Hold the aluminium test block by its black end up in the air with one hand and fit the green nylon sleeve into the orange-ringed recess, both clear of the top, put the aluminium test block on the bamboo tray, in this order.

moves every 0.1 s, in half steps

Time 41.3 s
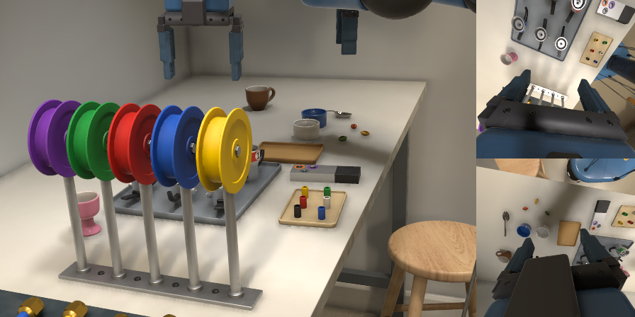C520 R555567583497600502496502400094e606534524 L487558499497600505598504483094e549520447

R500500500500500500470 L500500500500500500460
R496502495502490501500 L506502502500500500460
R489504491501474503500 L516504505503500499460
R481506481502458504500 L528508508506500499460
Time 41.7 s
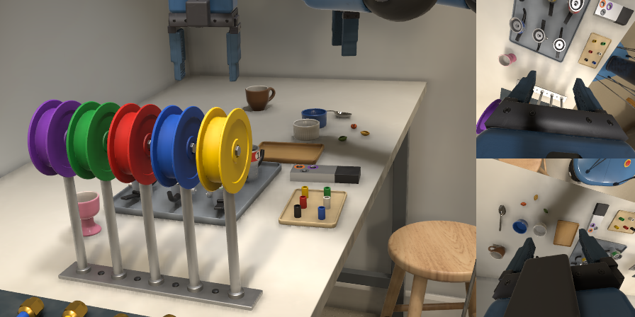C520 R553568581495600502509503400083e606534523 L489559500497600506598504483067e550521447

R473510471506444506500 L540514511506500499460
R472514463506438506500 L550518515507498497469
R472516458508438505500 L553520517508498498500
R475518453508438505500 L553520517508500498500
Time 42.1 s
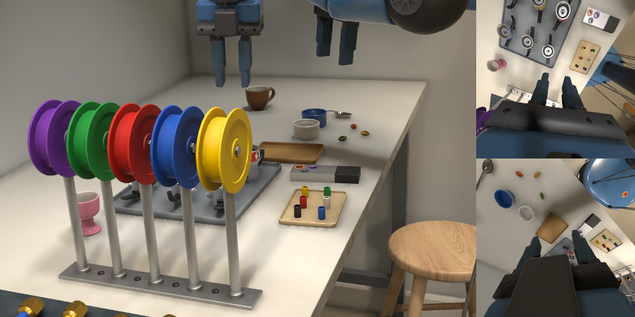C520 R547572573490599505553509416064e610534520 L500563503498599512599504484029e557524444

R478518453508438505500 L553522517507500497500
R482518453508438505500 L551526516507500497500
R485520453508438505500 L551526516507500497500
R490522453511438505500 L550528515507498497500
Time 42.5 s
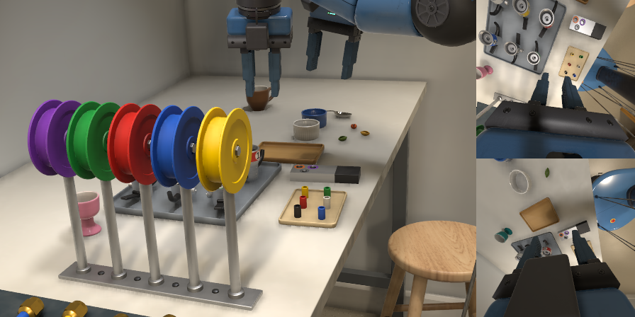C520 R543576562484599505585517450064e616533515 L511569507500599516599503484029e564528441

R494524454513438506500 L549530517508498498500
R497526453514438504500 L547532516508500498500
R499528454514440504500 L547532516507500497500
R502528456514440504500 L545536515506500499500
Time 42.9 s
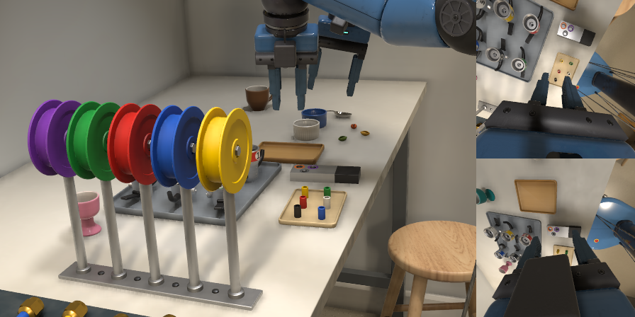C520 R543582552478597507597522496064e626531512 L522576511501598522599502485029e570530437

R505530458515438502500 L542538513506500499500
R507534459517438504500 L539540513508500498500
R509536463517440504500 L537544512508498498500
R512540467518440502500 L534546510507498497500
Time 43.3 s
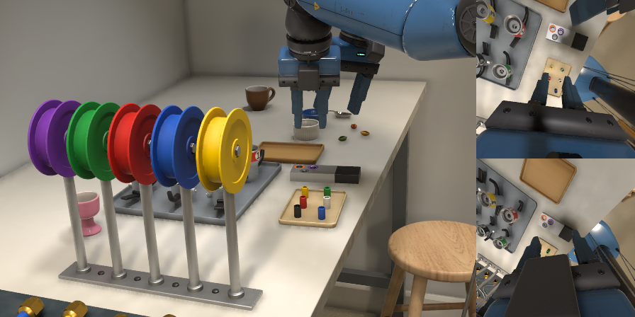C520 R544590544472596508587521544064e635529512 L530586514502596526599502486029e575532433

R512542470519440503500 L530548509507500497500
R512544474519442503500 L525552509508500498500
R510546480521442501500 L519554507508500498500
R507544485522440502500 L513550506507500497500
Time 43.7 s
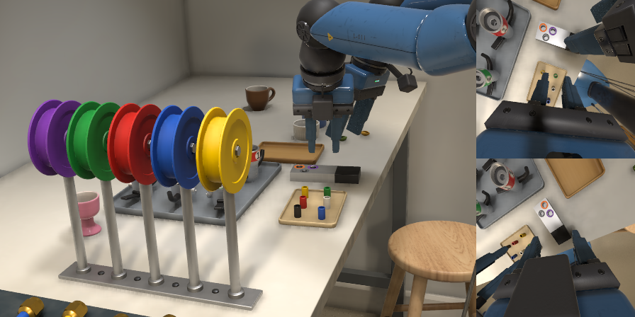C520 R547600539467594509558512581064e641527513 L535597515504595532599501486029e577532431

R505540492522442502500 L510544504507500497500
R502532497521450501500 L505534503506498499500
R501522498516464501500 L502522501506498499500
R501514498509478501500 L500514500
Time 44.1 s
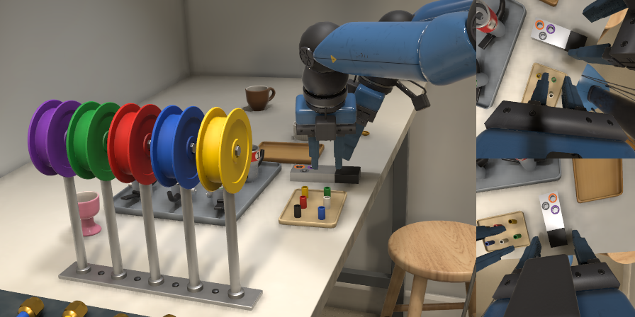C520 R547606538463592510528500596064e643526513 L536604516505593535599500487029e577532431

R500510500 L501512498
R500510500 L500508500
L499506502
R500502500
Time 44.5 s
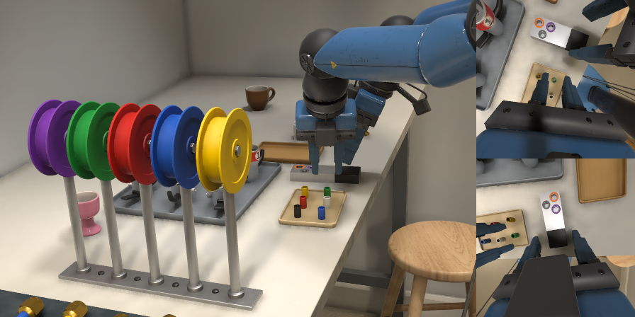C520 R547608538462592510526500597064e642526513 L536606516505593536599500487029e577532431

hold
hold
R500502500 L501502498
R499516502 L501514498
R499530502 L500526500
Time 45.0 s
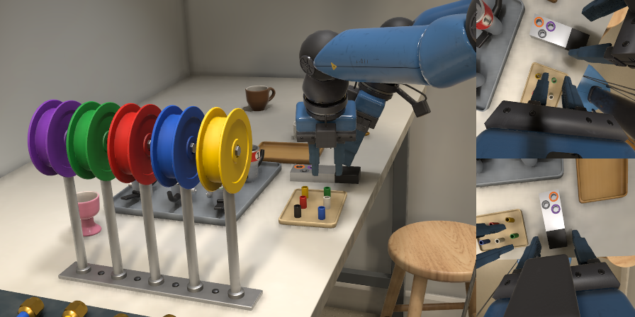C520 R547610538462592510526500597064e641527513 L536607516505593536599500487029e577532431

R500536500 L499532502
R500536500 L500532500
R500528500 L500524500
R500518500 L500514500
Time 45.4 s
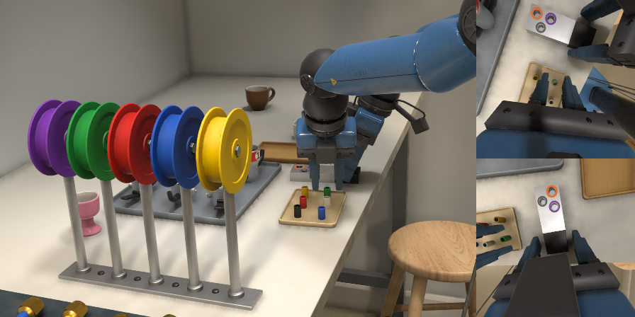C520 R547617538462592510526500597064e639528514 L536614516505593536599500487029e575532433

R501510498 L500508500
hold
hold
R502500501500500500460 L501500498500500500471
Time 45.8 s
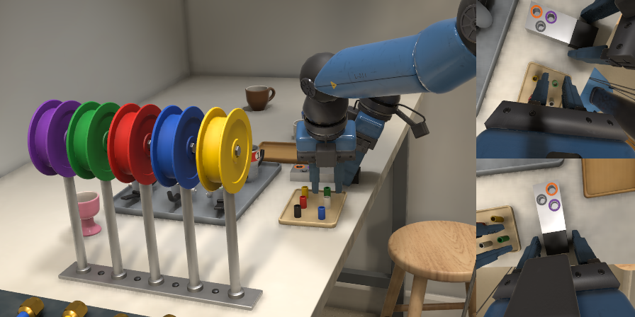C520 R547618538462592510526500597064e638528514 L536615516505593536599500487029e575532433

R502500501500500500460
R500500500500500500460 L500500500
R500500500500500500460
R500500500500500500460
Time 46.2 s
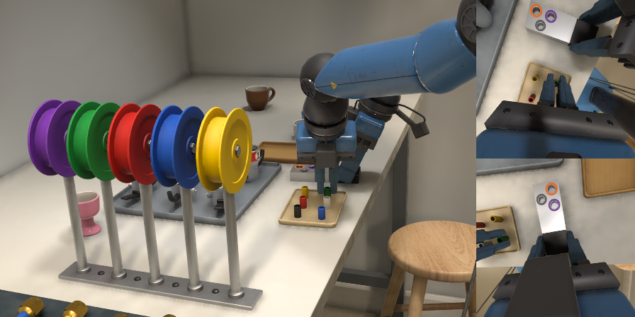C520 R547618538462592510526500597044e638528514 L536615516505593536599500487011e575532433

R500500500500500500490
R500498500500498500490 L500496500
R501484498500492500490 L500482500500502500500
R499466497501486498500 L499462502
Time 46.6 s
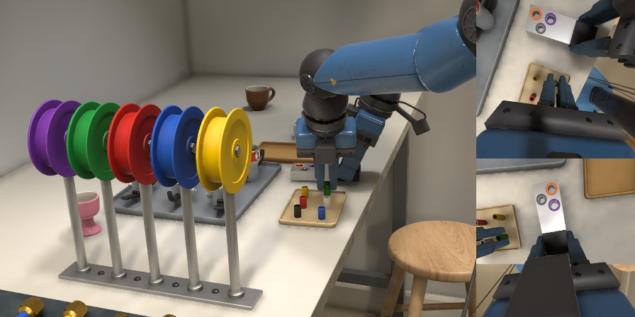C520 R547616538462592508522500598043e639528513 L536612516505593536599500486011e576532433

R497444498500478500500 L497436505500504500500
R496428495500472500500 L494416513500504500500
R494430494502472501500 L487408525500504500500
R493446496501474503500 L479408536500504500500
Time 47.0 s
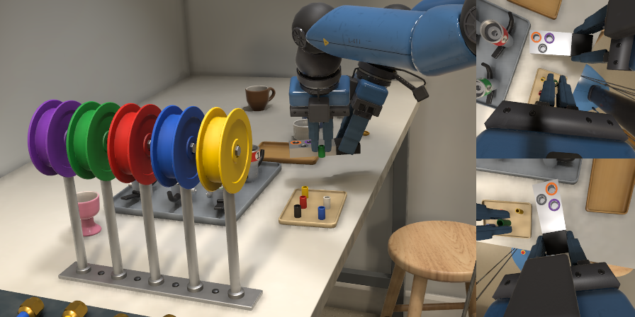C520 R547602537462592501502500600043e641526510 L534594520506593536599500483011e576532432

R490464496499478502500 L471416553498504499500
R489478498499484502500 L463432564498504499500
R493488500 L461458568500504500500
L465482563500504500500
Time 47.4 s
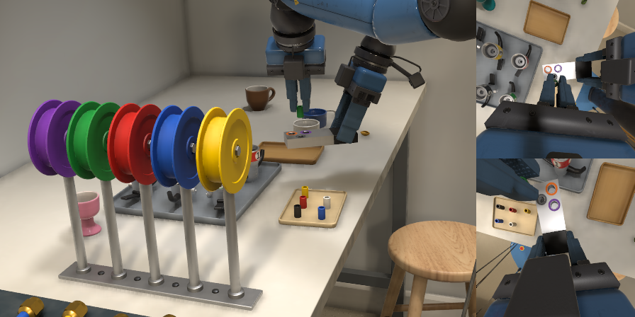C520 R545598536461592497492500600043e640527509 L526582534507593535598500480011e567527445

R501498498 L476502542
L489512521502502501500
L496512507
L499506502
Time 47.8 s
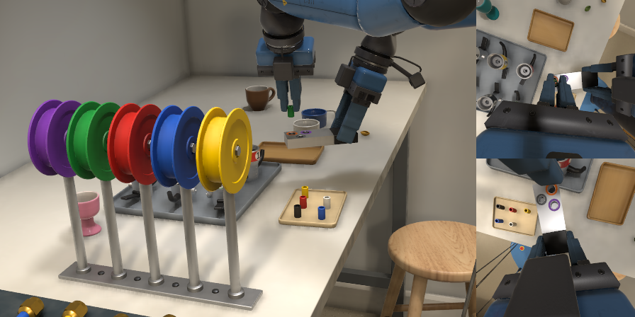C520 R545598536461592497492500600043e640527509 L523584538507593535598500479011e563524451

hold
hold
hold
L501518498
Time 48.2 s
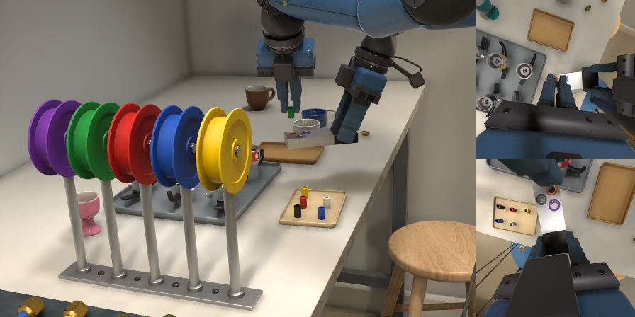C520 R545599536461592497493500600043e640527509 L523585538507593535598500479011e563524451

L503532495499500497500
L502528497
L498516499
L500510500
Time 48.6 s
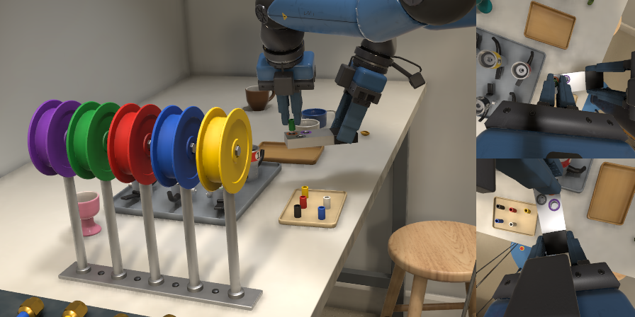C520 R545598536461592497493500600043e640527509 L523590538509593535598499479011e563523452

hold
hold
L500500500
hold
hold
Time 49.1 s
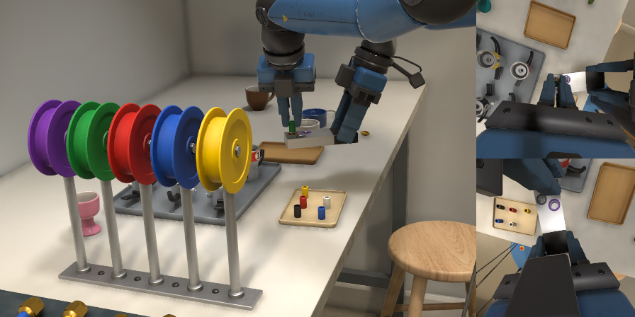C520 R545598536461592497493500600043e640527509 L523591538509593535598499479011e563523452

hold
L500500500
hold
L500502500
L500502500
L500504500
